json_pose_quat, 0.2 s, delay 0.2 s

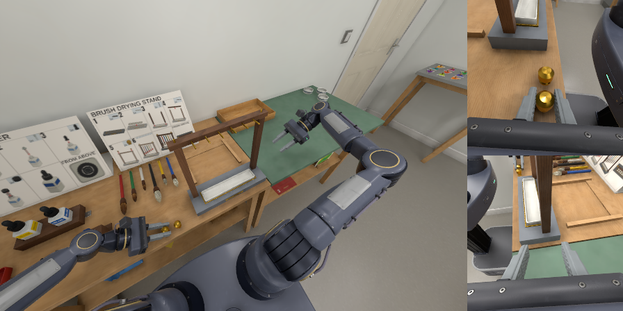R 421 -431 995, 4 80 -60, 100 -1 5, 50. L 312 128 869, 2 -82 -57, -100 -3 0, 26. Base. Camera 43 -33 1503, 60 -27 -75, -41 -91 0
{"right": {"position": [0.421, -0.431, 0.995], "rotation": [0.299, -0.628, -0.637, -0.333], "gripper": 0.050}, "left": {"position": [0.312, 0.128, 0.869], "rotation": [0.325, 0.635, -0.617, 0.332], "gripper": 0.026}, "base": [0.000, 0.000, 0.000]}

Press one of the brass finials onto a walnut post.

{"right": {"position": [0.422, -0.431, 0.995]}, "left": {"position": [0.314, 0.128, 0.901], "rotation": [0.325, 0.643, -0.609, 0.332], "gripper": 0.000}}
